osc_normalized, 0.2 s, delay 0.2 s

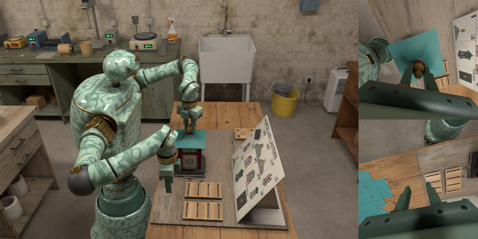R 391 -387 1062, 1 0 -100, -6 100 0, 39. L 421 -25 1071, 0 0 -100, 88 -47 0, 26. Base. Camera 582 -1159 1839, -15 83 -53, 99 15 -4

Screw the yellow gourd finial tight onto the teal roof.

[0.000, 0.000, 0.000, 0.000, 0.000, 0.000, 0.29, 0.001, -0.001, -0.002, -0.001, 0.003, -0.660, 1.00, 0.000, 0.000, 0.000]
